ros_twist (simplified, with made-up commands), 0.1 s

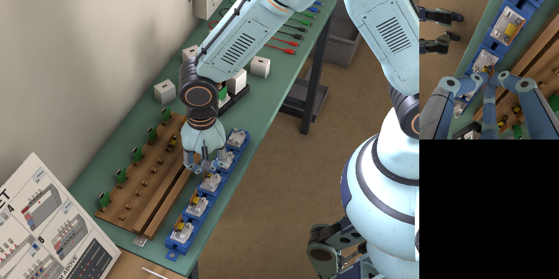R 392 101 83, -5 1 -100, 98 -20 -5, 0, tips 0 -9 145, 5 4 145, -6 4 144. Base. Camera 215 805 1031, 15 -63 -76, -97 -23 0

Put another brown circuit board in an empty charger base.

twist: {linear: {x: -0.003, y: 0.001, z: -0.022}, angular: {x: 0.00, y: 0.00, z: 0.00}}
gripper: {position: 0.000}
thumb: {thumb_x: 0.000, thumb_y: 0.000, thumb_z: 0.000}
index: {index_x: 0.000, index_y: 0.000, index_z: 0.000}
middle: {middle_x: 0.000, middle_y: 0.000, middle_z: 0.000}
cmd_vel: {linear: {x: 0.000, y: 0.000}, angular: {z: 0.00}}
